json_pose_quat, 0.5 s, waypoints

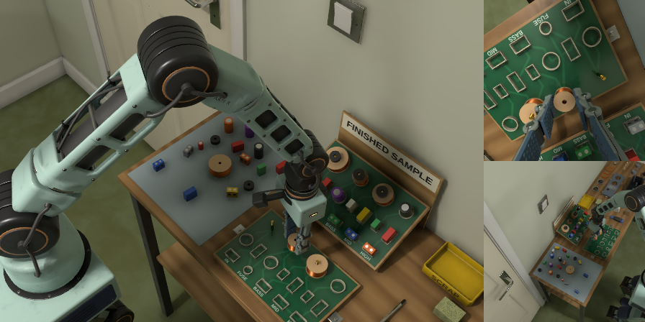R 465 -192 61, 0 0 -100, 26 96 0, 33. Base. Camera -57 -614 1131, 42 48 -77, 74 -67 -1
{"arm": {"position": [0.465, -0.192, 0.061], "rotation": [0.001, 0.132, 0.991, 0.001], "gripper": 0.033}, "base": [0.000, 0.000, 0.000]}

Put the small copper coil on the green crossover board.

{"arm": {"position": [0.465, -0.192, 0.049], "gripper": 0.000}}
